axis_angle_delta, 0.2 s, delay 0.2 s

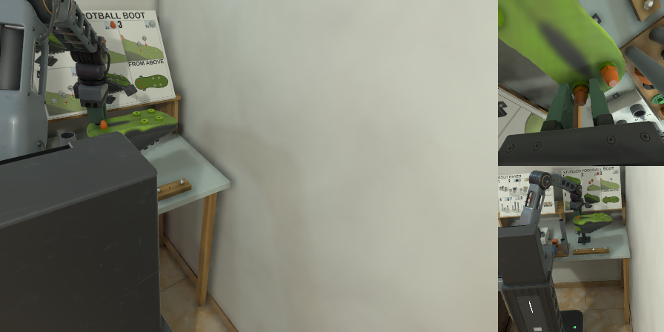R 443 -267 214, 0 0 -100, -84 54 0, 24. Base. Camera -442 12 689, 57 -60 -57, -65 -75 14

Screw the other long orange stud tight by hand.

position: 0.0 0.0 0.0; rotation: 0.00 0.00 1.00 52.7
base: 0.0 0.0 0.0
